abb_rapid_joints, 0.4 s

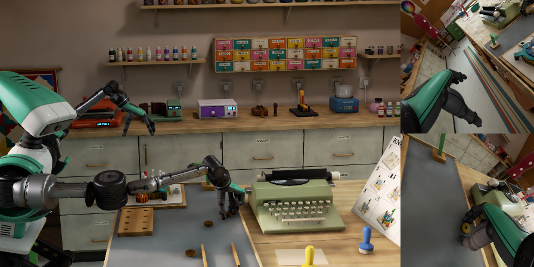R joints 101 14 -77 37 98 -63 -32, 734 -77 28, 0 0 -100, 64 77 0, 37, tips 15 21 124, 23 73 125, 6 74 125, -10 41 66, -21 39 59. L joints 113 99 -63 115 94 -89 17, 418 431 200, 0 -1 -100, -100 0 0, 96, tips 15 12 123, 21 -106 124, 4 -106 125, -13 -107 122, -28 -104 102. Torso joints 167. Base. Camera 527 -1713 701, 7 97 -23, 100 -8 -2
T_ROB_R: MoveAbsJ [101.4,13.8,-77.4,36.6,97.7,-63.4,-31.6], vmax, fine, tool0;
T_ROB_R: g_MoveTo 37.4;
T_ROB_R: Set_thumb [14.7,20.8,124.4];
T_ROB_R: Set_index [23.3,72.9,125.3];
T_ROB_R: Set_middle [6.4,73.6,125.1];
T_ROB_R: Set_ring [-10.0,40.6,65.6];
T_ROB_R: Set_little [-21.0,39.3,59.3];
T_ROB_L: MoveAbsJ [112.8,99.0,-62.8,114.8,94.3,-88.5,17.1], vmax, fine, tool0;
T_ROB_L: g_MoveTo 96.0;
T_ROB_L: Set_thumb [15.1,12.0,123.1];
T_ROB_L: Set_index [21.1,-105.7,124.2];
T_ROB_L: Set_middle [4.0,-106.2,125.3];
T_ROB_L: Set_ring [-12.5,-106.9,121.6];
T_ROB_L: Set_little [-28.1,-104.4,102.2];
Set_torso [167.0];
Set_base [0.0,0.0,0.0];

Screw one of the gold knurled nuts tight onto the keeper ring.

T_ROB_R: MoveAbsJ [101.3,13.7,-77.4,36.4,97.8,-63.4,-31.7], vmax, fine, tool0;
T_ROB_R: g_MoveTo 22.2;
T_ROB_R: Set_thumb [14.8,28.3,123.5];
T_ROB_R: Set_index [23.4,67.9,124.4];
T_ROB_R: Set_middle [6.4,69.6,124.2];
T_ROB_R: Set_ring [-10.0,40.5,64.8];
T_ROB_R: Set_little [-21.4,39.3,58.7];
Set_base [0.0,0.1,0.0];
